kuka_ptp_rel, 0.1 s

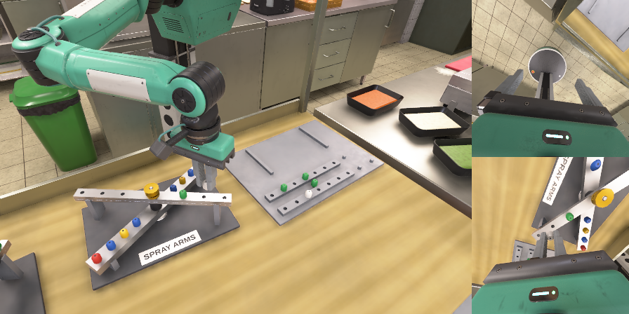R joints 52 74 -49 88 -100 93 -87, 547 -592 134, 1 0 -100, -99 -12 -1, 14. L joints 111 24 -81 123 -65 94 -79, 370 26 353, 1 0 -100, 0 -100 0, 110. Torso joints 713. Base. Camera 823 -899 549, -42 64 -65, 83 56 1

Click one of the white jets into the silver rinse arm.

R: PTP_REL {A1 -0.37, A2 0.42, A3 -0.06, A4 0.08, A5 0.21, A6 -0.46, A7 -0.23}
R: GRIP(0.0)
